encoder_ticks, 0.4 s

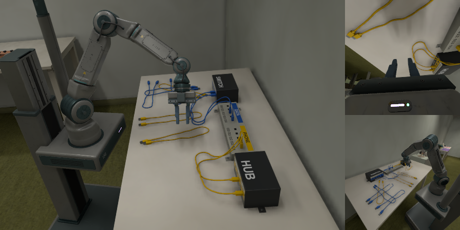R joints -55 30 -52 108 -10 52 98, 524 6 131, 6 -52 -85, 99 11 1, 30. Torso joints 407. Base. Camera 751 -987 816, -22 81 -54, 97 21 -8
1421,2394,1458,3282,1932,2645,3158,30,407,0,0,2048

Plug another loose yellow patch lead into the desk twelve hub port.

1410,2409,1415,3300,2048,2768,3353,30,407,0,0,2048
